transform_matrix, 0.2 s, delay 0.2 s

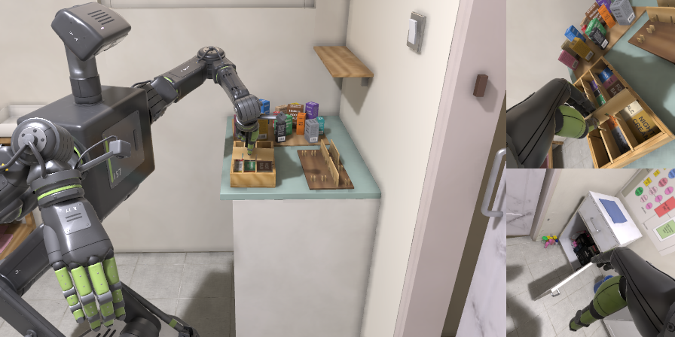R 317 -442 264, 0 -1 -100, 79 -62 0, 96, tips 15 -12 123, 21 106 124, 4 106 125, -13 107 122, -28 104 102. L 290 422 105, -10 7 -99, 20 -98 -9, 0, tips 14 -39 124, 20 -55 126, 3 -54 127, -10 -40 66, -21 -39 60. Base. Camera 663 -855 708, -24 86 -45, 96 27 0
right matrix: 0.616 0.788 -0.004 0.317 0.788 -0.616 -0.006 -0.442 -0.007 0.000 -1.000 0.264; gripper: 0.096; thumb: 0.015 -0.012 0.123; index: 0.021 0.106 0.124; middle: 0.004 0.106 0.125; ring: -0.013 0.107 0.122; little: -0.028 0.104 0.102
left matrix: 0.975 0.196 -0.103 0.290 0.203 -0.977 0.069 0.422 -0.087 -0.088 -0.992 0.105; gripper: 0.000; thumb: 0.014 -0.039 0.124; index: 0.020 -0.055 0.126; middle: 0.003 -0.054 0.127; ring: -0.010 -0.040 0.066; little: -0.021 -0.039 0.060
base: 0.000 0.000 0.000

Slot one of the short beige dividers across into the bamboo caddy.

left matrix: 0.975 0.196 -0.102 0.290 0.204 -0.977 0.068 0.423 -0.086 -0.087 -0.992 0.094; thumb: 0.015 -0.047 0.122; index: 0.020 -0.051 0.124; middle: 0.004 -0.051 0.126
